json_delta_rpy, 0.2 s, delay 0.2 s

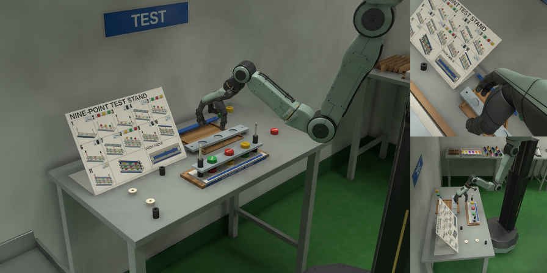R 621 -13 139, 0 1 -100, 98 -18 0, 70, tips 19 12 148, 31 101 150, 9 101 149, -13 49 80. Base. Camera 25 1521 863, 34 -84 -43, -93 -38 0

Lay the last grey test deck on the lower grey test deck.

{"arm": {"position": {"x": 6.0, "y": -37.0, "z": -15.7}, "rotation": {"roll": 0.0, "pitch": 0.1, "yaw": -5.0}}}
